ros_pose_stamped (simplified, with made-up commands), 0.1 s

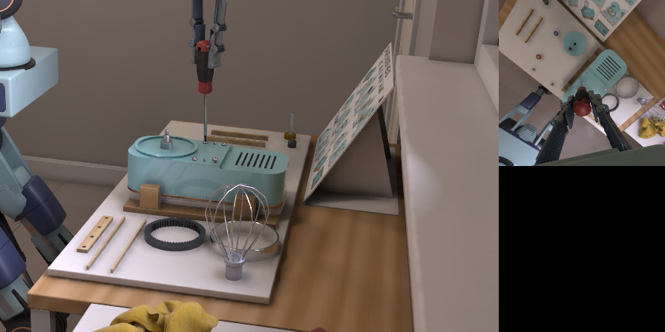R 458 -42 1022, -1 0 -100, 82 -58 -1, 31. Base. Camera 685 -1514 1366, -8 93 -35, 99 11 6
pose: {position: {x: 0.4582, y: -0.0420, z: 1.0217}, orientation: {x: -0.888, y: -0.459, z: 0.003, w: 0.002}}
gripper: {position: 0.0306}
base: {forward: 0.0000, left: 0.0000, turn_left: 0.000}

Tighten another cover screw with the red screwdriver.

pose: {position: {x: 0.4573, y: -0.0408, z: 1.0187}, orientation: {x: -0.930, y: -0.368, z: 0.005, w: -0.001}}
gripper: {position: 0.0216}
